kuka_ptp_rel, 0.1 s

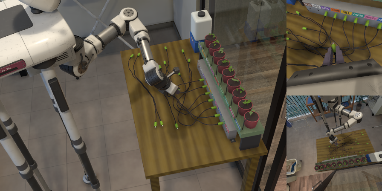R joints -25 96 103 131 -56 -94 -121, 645 -200 110, 56 12 -82, 21 -98 0, 12. Torso joints 669. Base. Camera 37 -1233 1335, 27 64 -72, 88 -47 -10

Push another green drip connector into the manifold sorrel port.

PTP_REL {A1 3.08, A2 -0.24, A3 -0.10, A4 -2.54, A5 0.00, A6 0.91, A7 2.17}
GRIP(0.5)
SET_torso({t1 -1.1})
